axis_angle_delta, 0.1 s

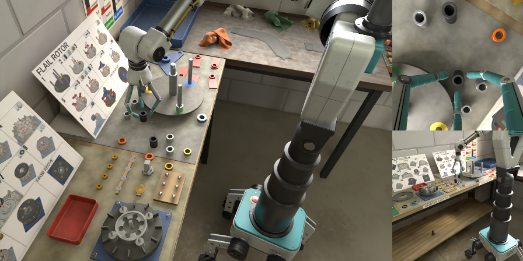R 587 63 848, 0 0 -100, 99 17 0, 43, tips 0 -28 199, 25 14 199, -24 14 199. Base. Camera 106 740 1624, 25 -64 -73, -91 -41 5

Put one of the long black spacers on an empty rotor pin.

position: 0.0 0.1 -1.5; rotation: 0.21 -0.95 0.21 0.1; gripper: 4.3; thumb: 0.0 0.1 0.0; index: 0.0 0.0 0.0; middle: 0.0 0.0 0.0
base: 0.0 0.0 0.0
